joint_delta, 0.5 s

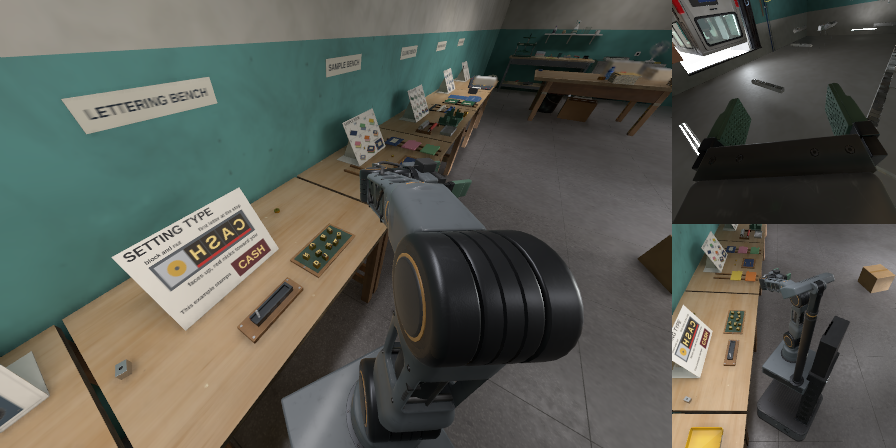R joints 22 -6 120 -92 75 -69, 340 -308 461, -13 -99 -7, 99 -13 -4, 94. Torso joints 516. Base. Camera 19 131 732, 68 -31 -66, -42 -91 0

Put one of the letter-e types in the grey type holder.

R502499502499498501500 B555503569
